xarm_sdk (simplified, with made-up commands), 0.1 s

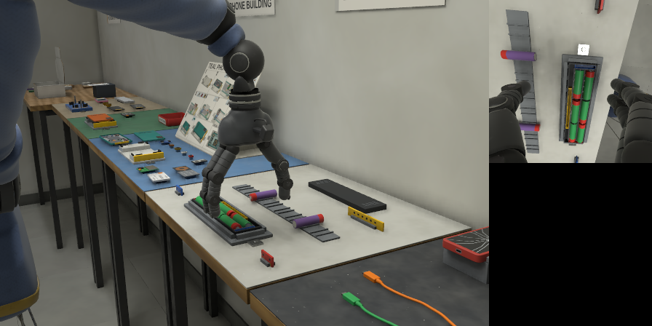R 516 -494 69, 1 0 -100, -99 10 -1, 138, tips 0 -81 177, 15 79 179, -15 79 179. Base. Camera -19 -1338 402, 51 82 -25, 84 -54 -3
arm.set_servo_cartesian([515.7, -494.3, 68.8, -179.7, 0.0, -95.9])
arm.set_gripper_position(768)
arm.move_thumb(0.0, -81.0, 177.2)
arm.move_index(15.2, 79.1, 178.6)
arm.move_middle(-15.2, 79.1, 178.6)
base.move(0.0, 0.0, 0.0)

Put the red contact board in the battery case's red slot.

arm.set_servo_cartesian([509.5, -509.3, 68.2, -180.3, -0.2, -95.4])
arm.set_gripper_position(683)
arm.move_thumb(0.0, -74.0, 176.2)
arm.move_index(15.2, 68.1, 177.6)
arm.move_middle(-15.2, 69.1, 177.6)
base.move(-0.2, 0.2, 0.0)
